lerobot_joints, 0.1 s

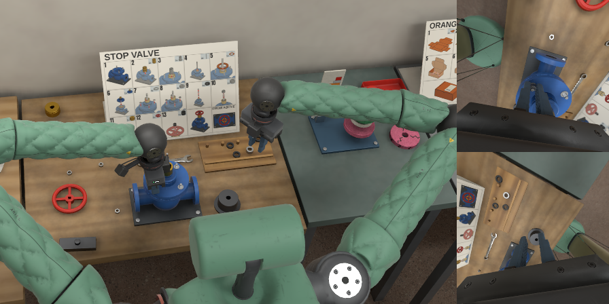R joints 111 60 -101 130 -77 89 125, 578 -239 991, 0 0 -100, -83 -56 0, 23. L joints 119 38 -116 132 -78 66 -6, 546 63 928, 0 -7 -100, 100 -4 0, 12. Torso joints 551. Base. Camera -459 309 2437, 56 -25 -79, -29 -95 10
{"right_j1.pos": 111.3, "right_j2.pos": 59.6, "right_j3.pos": -101.0, "right_j4.pos": 129.9, "right_j5.pos": -77.3, "right_j6.pos": 88.9, "right_j7.pos": 125.1, "right_grip.pos": 21, "left_j1.pos": 118.7, "left_j2.pos": 37.8, "left_j3.pos": -115.8, "left_j4.pos": 131.6, "left_j5.pos": -77.5, "left_j6.pos": 66.1, "left_j7.pos": -5.9, "left_grip.pos": 11, "t1.pos": 551.0, "forward.pos": 0.0, "left.pos": 0.0, "turn_left.pos": 0.0}

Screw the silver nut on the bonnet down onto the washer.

{"right_j1.pos": 111.3, "right_j2.pos": 59.6, "right_j3.pos": -101.0, "right_j4.pos": 129.9, "right_j5.pos": -77.3, "right_j6.pos": 88.9, "right_j7.pos": 125.2, "right_grip.pos": 21, "left_j1.pos": 117.5, "left_j2.pos": 38.1, "left_j3.pos": -114.6, "left_j4.pos": 131.1, "left_j5.pos": -76.7, "left_j6.pos": 67.5, "left_j7.pos": -22.4, "left_grip.pos": 25, "t1.pos": 551.2, "forward.pos": 0.0, "left.pos": 0.0, "turn_left.pos": 0.0}
